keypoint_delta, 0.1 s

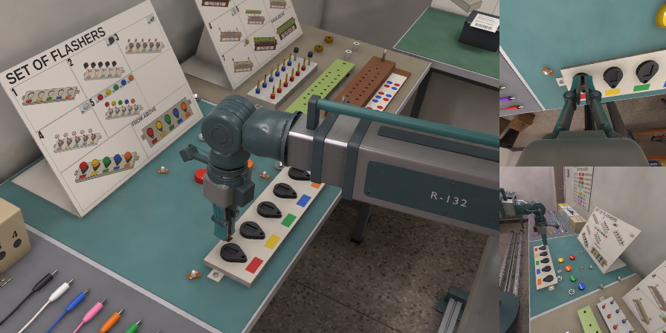R 1 709 688, 0 100 0, 63 0 77, 6. Camera 771, 4 63 77, 100 -6 0

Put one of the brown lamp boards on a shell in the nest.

R510506487507499503494499497
